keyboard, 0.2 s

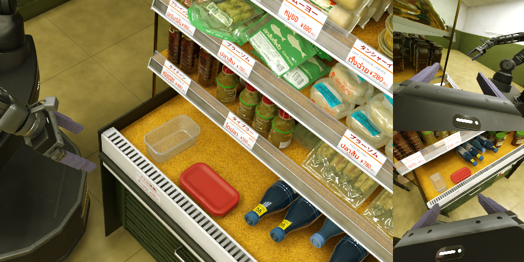R -177 1123 891, 63 75 22, 36 -2 -93, 110. L -88 1056 1392, 8 11 -99, -100 -5 -8, 110. Camera 1392, 6 76 65, 100 -8 0

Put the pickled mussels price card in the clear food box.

R> d25 r1 w22 i1 q2 l2
